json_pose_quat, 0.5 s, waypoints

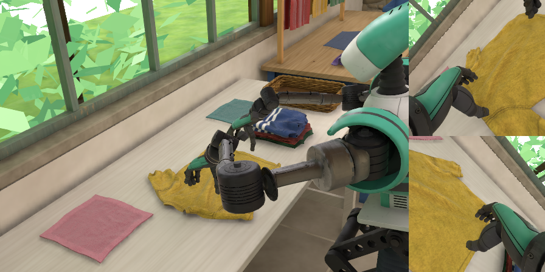R 567 -136 82, -1 -1 -100, 99 12 -1, 66, tips 15 7 125, 21 87 125, 4 87 125, -12 88 122, -27 89 109. L 543 140 81, 0 0 -100, -98 21 0, 81, tips 15 1 124, 21 -95 126, 4 -95 125, -13 -95 122, -28 -96 107. Base. Camera -167 1159 880, 51 -73 -45, -84 -54 -7
{"right": {"position": [0.567, -0.136, 0.082], "rotation": [0.002, -0.662, -0.750, 0.006], "gripper": 0.066, "thumb": [0.015, 0.007, 0.125], "index": [0.021, 0.087, 0.125], "middle": [0.004, 0.087, 0.125], "ring": [-0.012, 0.088, 0.122], "little": [-0.027, 0.089, 0.109]}, "left": {"position": [0.543, 0.140, 0.081], "rotation": [0.000, 0.628, -0.778, 0.001], "gripper": 0.081, "thumb": [0.015, 0.001, 0.124], "index": [0.021, -0.095, 0.126], "middle": [0.004, -0.095, 0.125], "ring": [-0.013, -0.095, 0.122], "little": [-0.028, -0.096, 0.107]}, "base": [0.000, 0.000, 0.000]}

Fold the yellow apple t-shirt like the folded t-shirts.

{"right": {"position": [0.603, -0.101, 0.057], "rotation": [0.001, -0.660, -0.751, 0.005], "gripper": 0.072, "thumb": [0.015, 0.003, 0.125], "index": [0.021, 0.089, 0.125], "middle": [0.004, 0.090, 0.125], "ring": [-0.012, 0.090, 0.122], "little": [-0.027, 0.092, 0.108]}, "left": {"position": [0.571, 0.116, 0.056], "rotation": [-0.001, 0.626, -0.779, 0.003], "gripper": 0.070, "thumb": [0.015, -0.006, 0.125], "index": [0.021, -0.091, 0.126], "middle": [0.004, -0.090, 0.125], "ring": [-0.013, -0.090, 0.122], "little": [-0.028, -0.092, 0.108]}}
